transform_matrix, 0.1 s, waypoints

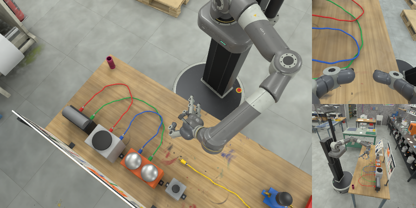R 547 181 153, -1 -73 -69, -99 -9 11, 30, tips 0 -27 158, 30 125 157, 0 25 160, -30 125 157. Base. Camera 825 449 1297, -21 -32 -92, -74 67 -7
matrix: 0.144 -0.990 -0.009 0.547 -0.682 -0.092 -0.726 0.181 0.717 0.111 -0.688 0.153; gripper: 0.030; thumb: 0.000 -0.027 0.158; index: 0.030 0.125 0.157; middle: 0.000 0.025 0.160; ring: -0.030 0.125 0.157
base: 0.000 0.000 0.000

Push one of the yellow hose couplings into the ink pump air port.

matrix: 0.147 -0.989 0.001 0.548 -0.682 -0.102 -0.724 0.183 0.716 0.106 -0.690 0.152; thumb: 0.000 -0.028 0.158; middle: 0.000 0.026 0.161; ring: -0.030 0.126 0.156
base: 0.051 0.004 0.158
